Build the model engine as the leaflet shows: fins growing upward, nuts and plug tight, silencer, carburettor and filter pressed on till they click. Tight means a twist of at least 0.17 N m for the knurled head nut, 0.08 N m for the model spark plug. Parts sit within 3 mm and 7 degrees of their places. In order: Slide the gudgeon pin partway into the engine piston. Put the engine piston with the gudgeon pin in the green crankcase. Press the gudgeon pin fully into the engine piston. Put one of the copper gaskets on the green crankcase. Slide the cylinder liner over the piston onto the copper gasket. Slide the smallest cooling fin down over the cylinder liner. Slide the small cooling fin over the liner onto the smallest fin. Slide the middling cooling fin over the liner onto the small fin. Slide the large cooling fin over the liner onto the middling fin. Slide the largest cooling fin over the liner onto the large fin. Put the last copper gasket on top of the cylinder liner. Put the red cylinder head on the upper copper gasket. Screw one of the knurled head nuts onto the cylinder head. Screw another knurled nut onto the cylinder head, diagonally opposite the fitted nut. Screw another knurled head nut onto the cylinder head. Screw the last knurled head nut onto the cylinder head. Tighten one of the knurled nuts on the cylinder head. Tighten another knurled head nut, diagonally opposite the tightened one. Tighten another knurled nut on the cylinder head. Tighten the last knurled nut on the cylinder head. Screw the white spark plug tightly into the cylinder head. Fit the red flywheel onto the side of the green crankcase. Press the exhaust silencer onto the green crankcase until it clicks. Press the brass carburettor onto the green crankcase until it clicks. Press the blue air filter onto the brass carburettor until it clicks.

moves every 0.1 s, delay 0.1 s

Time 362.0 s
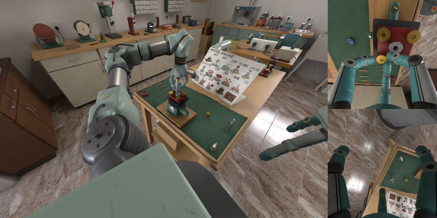C545 R575560273500600500448500586142t500418647i571541647m429541647e609518214 L518590383500600500474500403022t500519645i511480644m485503641e452543364 E559545

L500493498i499500500
L500493498
Lt500502501m501499500
Lt500499500m501502499
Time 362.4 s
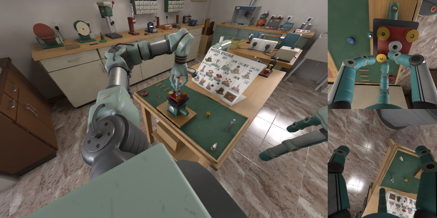C545 R575560273500600500448500586142t500418647i571541647m429541647e609518214 L518589383500600500474500403024t500522646i510480644m485498642e452543364 E559545

Lt500498500
Li501501501m499501500
Lt500501501i506504502m497495503
L499495499i508506502m496491504
L499490499t500502501i507506502m496491504
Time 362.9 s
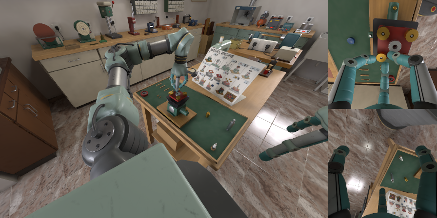C545 R575560273500600500448500586142t500418647i571541647m429541647e609518214 L518589383500600500474500403023t500521646i513483645m484497643e452543364 E559545

L500485499i505504501m497494502
L500483498t500501500m498496501
L500486498
hold
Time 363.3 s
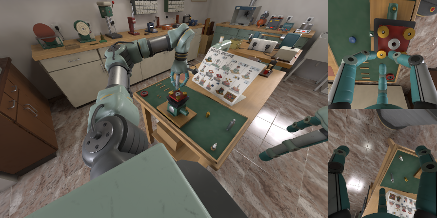C545 R575560273500600500448500586142t500418647i571541647m429541647e609518214 L518585383500600500474500403029t500523647i519488646m481489646e452541364 E559545

Li501500500
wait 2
B500501495
B499504480
B497509462
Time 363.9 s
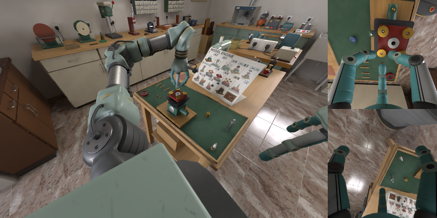C545 R575560273500600500448500586142t500418647i571541647m429541647e608518213 L518584383500600500474500403030t500523647i520488646m480489646e454541365 E559545

L500498499 B496513448
B496513445
B497511452
L500498498 B498507469
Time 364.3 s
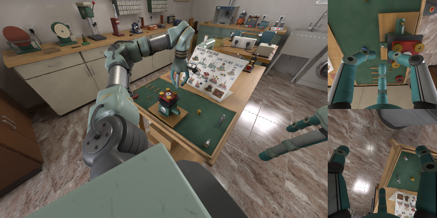C545 R575560273500600500448500586142t500418647i571541647m429541647e608518212 L518584383500600500474500403030t500523647i520488646m480489646e454541365 E559545

hold
hold
hold
hold
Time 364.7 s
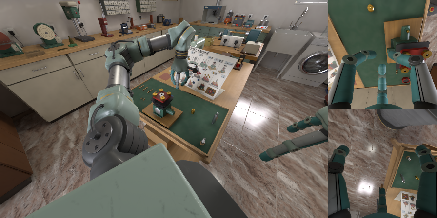C545 R575560273500600500448500586142t500418647i571541647m429541647e609518214 L518584383500600500474500403030t500523647i520488646m480489646e452541364 E559545

hold
hold
hold
hold
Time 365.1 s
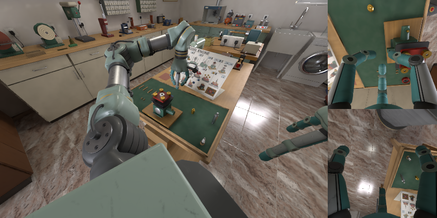C545 R575560273500600500448500586142t500418647i571541647m429541647e609518214 L518584383500600500474500403030t500523647i520488646m480489646e452541364 E559545

L503501491500493500500i500501500
L507505482500485500500
L513510469500474500500
L517514459500465500500
